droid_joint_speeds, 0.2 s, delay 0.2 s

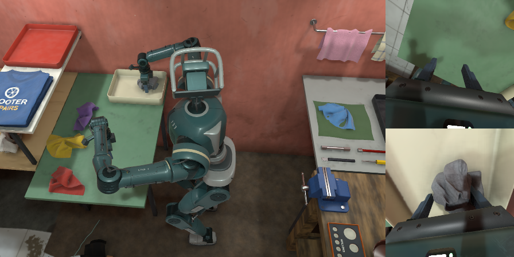R joints 75 86 -93 93 88 -73 4, 376 -518 828, -1 0 -100, 7 -100 0, 83. L joints 106 27 -101 100 103 -84 91, 442 77 973, 0 0 -100, 35 -94 0, 61. Torso joints 362. Base. Camera -42 918 2274, 6 -61 -79, -100 -8 -1

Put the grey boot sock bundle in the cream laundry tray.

[0.11, 0.07, 0.15, 0.07, 0.03, -0.26, 0.00, 0.22, 0.00, 0.00, 0.00, 0.00, 0.00, 0.00, 0.00, 0.45, 0.000, 0.000, 0.000, 0.00]
